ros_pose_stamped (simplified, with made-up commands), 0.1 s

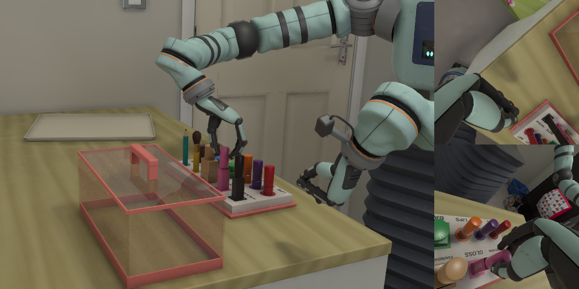R 488 -268 903, 0 0 -100, -44 90 0, 19, tips 12 24 105, 20 55 105, 5 57 105. L 540 -35 916, -18 -95 -25, -2 -25 97, 0, tips 10 -33 104, 18 -38 104, 3 -42 105. Base. Camera 1196 425 1195, -68 -68 -27, -72 70 4
right_pose: {position: {x: 0.4878, y: -0.2676, z: 0.9028}, orientation: {x: 0.225, y: -0.974, z: 0.000, w: 0.002}}
right_gripper: {position: 0.0194}
right_thumb: {thumb_x: 0.0123, thumb_y: 0.0240, thumb_z: 0.1048}
right_index: {index_x: 0.0202, index_y: 0.0553, index_z: 0.1055}
right_middle: {middle_x: 0.0049, middle_y: 0.0566, middle_z: 0.1049}
left_pose: {position: {x: 0.5401, y: -0.0352, z: 0.9157}, orientation: {x: 0.788, y: -0.063, z: -0.068, w: 0.609}}
left_gripper: {position: 0.0000}
left_thumb: {thumb_x: 0.0097, thumb_y: -0.0334, thumb_z: 0.1035}
left_index: {index_x: 0.0178, index_y: -0.0384, index_z: 0.1042}
left_middle: {middle_x: 0.0032, middle_y: -0.0416, middle_z: 0.1053}
base: {forward: 0.0000, left: 0.0000, turn_left: 0.000}

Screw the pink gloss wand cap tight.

right_pose: {position: {x: 0.4874, y: -0.2672, z: 0.9020}, orientation: {x: 0.130, y: -0.991, z: 0.004, w: 0.002}}
right_gripper: {position: 0.0107}
right_thumb: {thumb_x: 0.0123, thumb_y: 0.0290, thumb_z: 0.1048}
right_index: {index_x: 0.0202, index_y: 0.0493, index_z: 0.1055}
right_middle: {middle_x: 0.0049, middle_y: 0.0526, middle_z: 0.1049}
left_pose: {position: {x: 0.5400, y: -0.0353, z: 0.9158}, orientation: {x: 0.788, y: -0.063, z: -0.068, w: 0.608}}
left_thumb: {thumb_x: 0.0110, thumb_y: -0.0364, thumb_z: 0.1028}
left_index: {index_x: 0.0180, index_y: -0.0404, index_z: 0.1042}
left_middle: {middle_x: 0.0034, middle_y: -0.0408, middle_z: 0.1044}
base: {forward: 0.0000, left: -0.0001, turn_left: 0.000}
